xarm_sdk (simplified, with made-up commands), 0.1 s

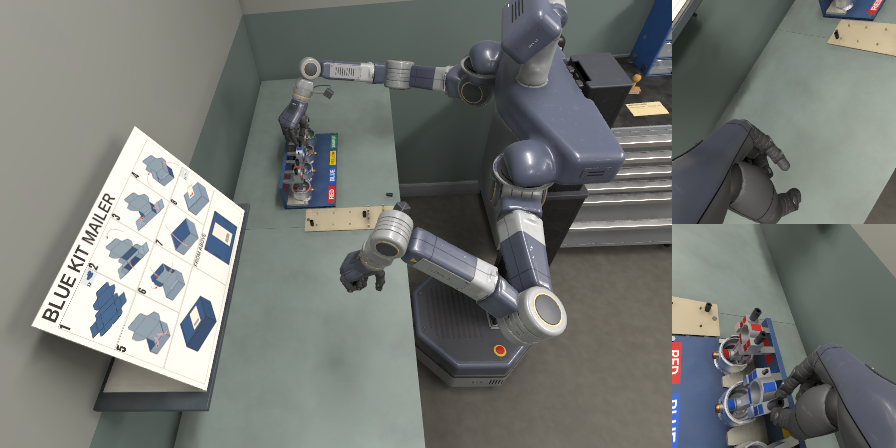R 646 -253 158, 0 0 -100, 64 77 0, 2, tips 13 34 125, 16 57 127, 7 45 72, -10 41 65, -21 40 57. L 419 372 241, -24 11 -96, -88 40 26, 12, tips 15 -27 124, 15 -65 125, 7 -43 74, -10 -40 66, -22 -39 60. Base. Camera 410 880 1074, 8 -64 -77, -100 -2 -9
right.set_servo_cartesian([646.4, -253.0, 157.6, 179.9, 0.0, 140.6])
right.set_gripper_position(14)
right.move_thumb(12.7, 34.4, 125.1)
right.move_index(16.5, 57.3, 126.6)
right.move_middle(6.6, 44.6, 72.0)
right.move_ring(-9.7, 40.9, 64.8)
right.move_little(-21.0, 40.0, 57.5)
left.set_servo_cartesian([419.2, 371.9, 241.4, 164.7, -0.1, -114.6])
left.set_gripper_position(106)
left.move_thumb(14.9, -27.3, 124.0)
left.move_index(15.5, -65.5, 125.1)
left.move_middle(6.6, -43.2, 73.9)
left.move_ring(-9.7, -40.2, 65.8)
left.move_little(-21.5, -38.9, 59.6)
base.move(0.0, 0.0, 0.0)

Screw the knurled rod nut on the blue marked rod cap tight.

right.set_servo_cartesian([646.1, -252.6, 157.8, 179.9, 0.0, 140.6])
right.set_gripper_position(19)
right.move_thumb(16.1, 31.9, 125.1)
right.move_index(15.6, 59.2, 126.6)
right.move_middle(6.6, 44.5, 72.0)
right.move_ring(-9.8, 40.9, 64.5)
right.move_little(-20.6, 40.0, 57.5)
left.set_servo_cartesian([419.1, 372.0, 241.4, 164.7, -0.1, -114.6])
left.set_gripper_position(103)
left.move_thumb(14.7, -27.2, 124.0)
left.move_index(14.5, -65.6, 124.8)
left.move_middle(6.5, -43.2, 73.9)
left.move_ring(-9.8, -40.3, 65.9)
left.move_little(-21.3, -38.8, 59.6)
